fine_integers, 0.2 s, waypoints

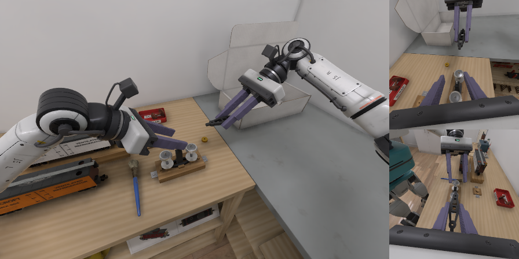R 512 -110 164, -25 71 -66, 95 32 -1, 27. L 468 35 138, 41 -61 -67, -83 -56 0, 56. Base. Camera 154 -4 452, 75 -4 -67, -5 -100 0
51175,-10993,16358,-13868,-19233,-6212,2726,46795,3497,13793,22744,-12035,10021,5632,0,0,0

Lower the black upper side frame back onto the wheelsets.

47720,191,14358,-13858,-19251,-6189,44,44437,16629,18793,23239,-10907,10713,5632,-2,-3,0
